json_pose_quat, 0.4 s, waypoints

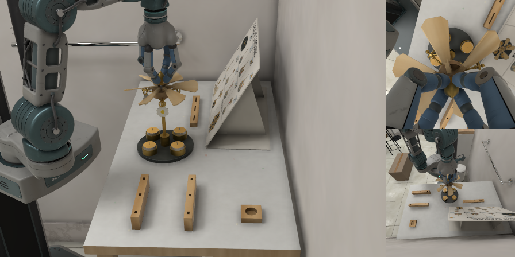R 314 289 238, 0 0 -100, 100 9 0, 15, tips 0 -15 156, 17 0 157, 0 19 157, -17 0 157. Base. Camera 1058 -693 803, -47 72 -52, 85 53 -3
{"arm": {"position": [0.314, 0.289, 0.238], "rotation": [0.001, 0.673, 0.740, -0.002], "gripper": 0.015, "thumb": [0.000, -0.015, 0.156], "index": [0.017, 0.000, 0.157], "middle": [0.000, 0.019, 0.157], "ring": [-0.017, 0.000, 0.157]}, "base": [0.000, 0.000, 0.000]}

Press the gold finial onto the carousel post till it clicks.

{"arm": {"position": [0.313, 0.289, 0.228], "gripper": 0.000, "thumb": [0.000, 0.011, 0.140], "index": [-0.022, 0.001, 0.127], "middle": [0.000, -0.021, 0.127], "ring": [0.023, 0.000, 0.126]}}
